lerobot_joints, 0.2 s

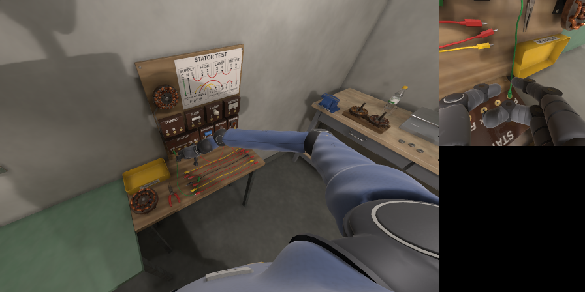R joints 54 41 -79 99 -29 -21 29, 841 -25 147, 47 56 -68, -17 82 55, 1, tips 0 -32 170, 15 8 177, -15 -25 119. Torso joints 934. Base. Head -20 45. Camera 134 -34 931, 66 -23 -72, -34 -94 0
{"j1.pos": 54.5, "j2.pos": 41.3, "j3.pos": -79.2, "j4.pos": 99.2, "j5.pos": -28.6, "j6.pos": -21.0, "j7.pos": 29.1, "grip.pos": 1, "thumb_x.pos": 0.0, "thumb_y.pos": -31.8, "thumb_z.pos": 169.5, "index_x.pos": 15.2, "index_y.pos": 8.1, "index_z.pos": 176.7, "middle_x.pos": -15.2, "middle_y.pos": -25.2, "middle_z.pos": 119.5, "t1.pos": 933.8, "forward.pos": 0.0, "left.pos": 0.0, "turn_left.pos": 0.0, "pan.pos": -19.6, "tilt.pos": 45.4}

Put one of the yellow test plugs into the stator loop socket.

{"j1.pos": 56.0, "j2.pos": 41.9, "j3.pos": -80.7, "j4.pos": 97.5, "j5.pos": -30.8, "j6.pos": -14.0, "j7.pos": 21.8, "grip.pos": 1, "thumb_x.pos": 0.0, "thumb_y.pos": -32.1, "thumb_z.pos": 169.7, "index_x.pos": 15.2, "index_y.pos": 7.9, "index_z.pos": 176.7, "middle_x.pos": -15.2, "middle_y.pos": -25.3, "middle_z.pos": 120.0, "t1.pos": 933.8, "forward.pos": 0.0, "left.pos": 0.0, "turn_left.pos": 0.0, "pan.pos": -19.6, "tilt.pos": 45.4}
